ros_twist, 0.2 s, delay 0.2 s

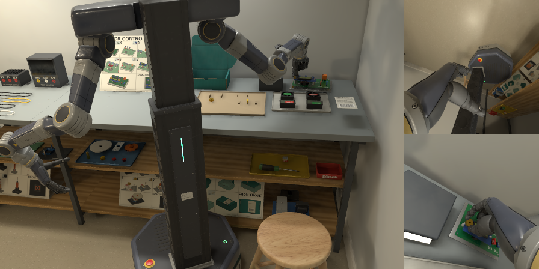R 296 -727 865, 2 0 -100, 80 -60 2, 1, tips 6 35 125, 26 57 126, 6 45 70, -10 41 63, -22 40 57. L 25 425 748, 26 -89 -38, 48 -23 85, 96, tips 15 12 123, 21 -106 124, 4 -106 125, -13 -107 122, -28 -104 102. Base. Camera -1228 220 1545, 83 -24 -50, -30 -95 -6

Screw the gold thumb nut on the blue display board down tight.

right_twist: {linear: {x: 0.000, y: 0.000, z: 0.000}, angular: {x: 0.00, y: 0.00, z: 0.00}}
right_gripper: {position: 0.000}
right_thumb: {thumb_x: 0.014, thumb_y: 0.004, thumb_z: -0.008}
right_index: {index_x: -0.009, index_y: -0.001, index_z: 0.001}
right_middle: {middle_x: 0.000, middle_y: 0.000, middle_z: 0.000}
right_ring: {ring_x: 0.000, ring_y: 0.000, ring_z: 0.000}
right_little: {little_x: 0.000, little_y: 0.000, little_z: 0.000}
left_twist: {linear: {x: 0.000, y: 0.000, z: 0.000}, angular: {x: 0.00, y: 0.00, z: 0.00}}
left_gripper: {position: 0.096}
left_thumb: {thumb_x: 0.000, thumb_y: 0.000, thumb_z: 0.000}
left_index: {index_x: 0.000, index_y: 0.000, index_z: 0.000}
left_middle: {middle_x: 0.000, middle_y: 0.000, middle_z: 0.000}
left_ring: {ring_x: 0.000, ring_y: 0.000, ring_z: 0.000}
left_little: {little_x: 0.000, little_y: 0.000, little_z: 0.000}
cmd_vel: {linear: {x: 0.000, y: 0.000}, angular: {z: 0.00}}
